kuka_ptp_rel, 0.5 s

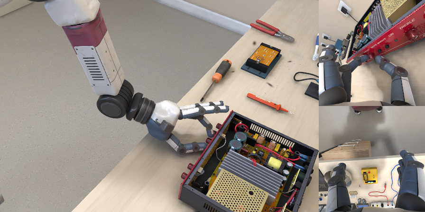R joints 152 11 71 105 -57 -72 -7, 509 25 150, 0 0 -100, 0 100 0, 126, tips 0 -75 145, 23 74 147, 0 74 147, -23 74 147. L joints 152 26 -20 107 -10 54 40, 710 556 43, 85 38 -37, -4 -65 -76, 16, tips 0 18 145, 23 -88 140, 0 -16 146, -23 -89 140. Torso joints 76. Camera 868 85 630, -37 60 -71, 82 57 5

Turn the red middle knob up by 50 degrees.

R: PTP_REL {A1 -0.02, A2 0.05, A3 -0.02, A4 0.01, A5 -0.01, A6 0.02, A7 -0.04}
L: PTP_REL {A1 2.38, A2 11.11, A3 1.61, A4 -2.66, A5 -17.45, A6 0.02, A7 10.00}
L: GRIP(8.5)
L: SET_thumb({thumb_x 0.0, thumb_y -4.1, thumb_z 0.1})
L: SET_index({index_x 0.0, index_y -10.9, index_z -8.2})
L: SET_middle({middle_x 0.0, middle_y 4.4, middle_z -0.1})
L: SET_ring({ring_x 0.0, ring_y -10.7, ring_z -7.9})
